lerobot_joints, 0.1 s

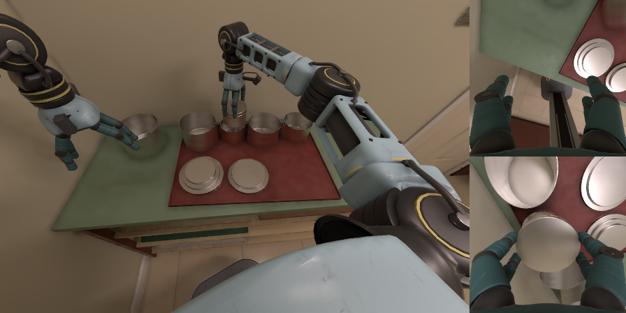R joints 92 31 -81 52 -95 99 64, 611 -280 193, 0 -1 -100, -72 70 -1, 86, tips 19 -51 131, 19 51 131, -19 53 131, -19 -51 131. L joints 110 34 -94 90 -73 98 -33, 487 129 270, 0 0 -100, 0 -100 0, 112, tips 19 66 131, 19 -66 131, -19 -66 131, -19 66 131. Torso joints 671. Base. Camera 119 -35 565, 56 -28 -78, -45 -89 0
{"right_j1.pos": 91.6, "right_j2.pos": 31.4, "right_j3.pos": -80.9, "right_j4.pos": 51.9, "right_j5.pos": -95.5, "right_j6.pos": 98.6, "right_j7.pos": 64.5, "right_grip.pos": 77, "right_thumb_x.pos": 19.2, "right_thumb_y.pos": -50.7, "right_thumb_z.pos": 130.9, "right_index_x.pos": 18.6, "right_index_y.pos": 51.5, "right_index_z.pos": 131.4, "right_middle_x.pos": -18.6, "right_middle_y.pos": 52.7, "right_middle_z.pos": 131.4, "right_ring_x.pos": -18.6, "right_ring_y.pos": -51.1, "right_ring_z.pos": 131.5, "left_j1.pos": 110.2, "left_j2.pos": 33.9, "left_j3.pos": -93.6, "left_j4.pos": 89.9, "left_j5.pos": -73.2, "left_j6.pos": 97.8, "left_j7.pos": -33.4, "left_grip.pos": 100, "left_thumb_x.pos": 18.6, "left_thumb_y.pos": 66.1, "left_thumb_z.pos": 131.0, "left_index_x.pos": 18.6, "left_index_y.pos": -66.1, "left_index_z.pos": 131.0, "left_middle_x.pos": -18.6, "left_middle_y.pos": -66.1, "left_middle_z.pos": 131.0, "left_ring_x.pos": -18.6, "left_ring_y.pos": 66.1, "left_ring_z.pos": 131.0, "t1.pos": 671.0, "forward.pos": 0.0, "left.pos": 0.0, "turn_left.pos": 0.0}

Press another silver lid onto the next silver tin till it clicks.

{"right_j1.pos": 91.8, "right_j2.pos": 33.4, "right_j3.pos": -80.6, "right_j4.pos": 55.7, "right_j5.pos": -95.2, "right_j6.pos": 99.1, "right_j7.pos": 66.3, "right_grip.pos": 64, "right_thumb_x.pos": 18.1, "right_thumb_y.pos": -20.7, "right_thumb_z.pos": 128.9, "right_index_x.pos": 18.6, "right_index_y.pos": 4.5, "right_index_z.pos": 124.4, "right_middle_x.pos": -16.6, "right_middle_y.pos": 4.4, "right_middle_z.pos": 125.2, "right_ring_x.pos": -18.6, "right_ring_y.pos": -5.0, "right_ring_z.pos": 124.5, "left_j1.pos": 110.8, "left_j2.pos": 34.9, "left_j3.pos": -93.2, "left_j4.pos": 92.0, "left_j5.pos": -72.9, "left_j6.pos": 97.8, "left_j7.pos": -32.1, "left_grip.pos": 100, "left_thumb_x.pos": 18.6, "left_thumb_y.pos": 66.1, "left_thumb_z.pos": 131.0, "left_index_x.pos": 18.6, "left_index_y.pos": -66.1, "left_index_z.pos": 131.0, "left_middle_x.pos": -18.6, "left_middle_y.pos": -66.1, "left_middle_z.pos": 131.0, "left_ring_x.pos": -18.6, "left_ring_y.pos": 66.1, "left_ring_z.pos": 131.0, "t1.pos": 671.1, "forward.pos": 22.1, "left.pos": 0.8, "turn_left.pos": -0.3}
